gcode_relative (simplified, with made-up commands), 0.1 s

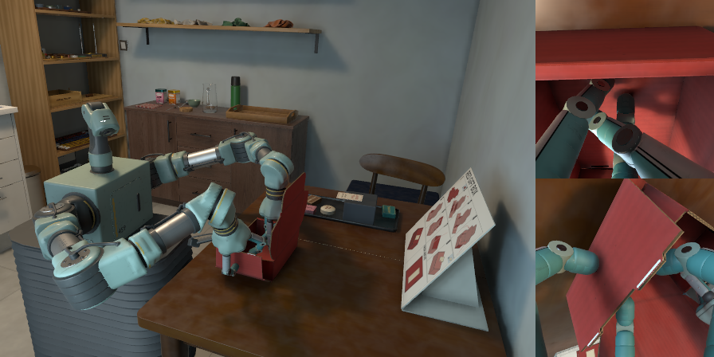R 509 -119 80, 7 54 -84, 10 83 54, 46, tips 0 -32 133, 27 15 133, -26 16 133. L 547 81 26, 0 0 -100, 93 36 0, 30, tips 0 -34 130, 13 -12 156, -16 -8 156. Base. Camera 793 -962 620, -24 91 -34, 96 27 4

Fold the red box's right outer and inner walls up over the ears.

T1 G91 G1 X1.2 Y12.4 Z3.5 A-3.9 B0.1 C0.1 S45.3
T1 M100 (thumb) 0.0 1.0 -0.8
T2 G91 G1 X0.0 Y0.0 Z0.0 A0.0 B0.0 C0.0 S40.9
T2 M100 (middle) 0.6 0.3 -1.2
